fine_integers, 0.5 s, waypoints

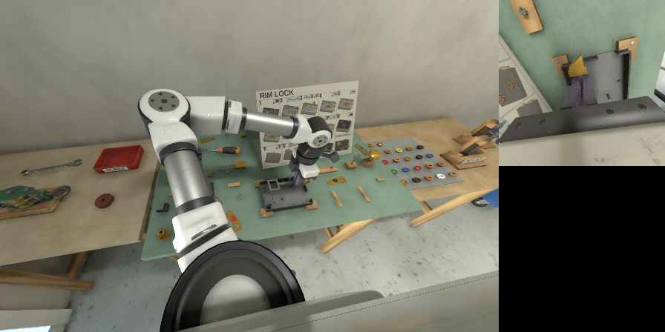R 566 -250 44, 0 0 -100, -100 1 0, 7. Base. Head -10 50. Camera 246 -13 550, 63 -11 -77, -17 -99 0
56589,-25048,4409,-22144,22270,-33,748,0,0,0,-1728,8710

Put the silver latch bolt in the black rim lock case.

56831,-24533,3558,-22243,22171,-33,0,-12,-8,1,-1741,8708
